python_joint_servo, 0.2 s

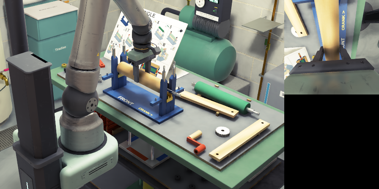R joints -5 11 11 125 -4 43 109, 418 100 128, 3 0 -100, -100 0 -3, 50. Torso joints 526. Base. Camera -645 -963 904, 62 61 -50, 71 -70 2
arm.servo_j([-0.088, 0.186, 0.194, 2.185, -0.072, 0.747, 1.903])
arm.gripper.move(0.050)
torso.move(0.526)
base.move(0.000, 0.000, 0.000)

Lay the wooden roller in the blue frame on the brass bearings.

arm.servo_j([-0.089, 0.187, 0.194, 2.186, -0.073, 0.745, 1.904])
arm.gripper.move(0.040)
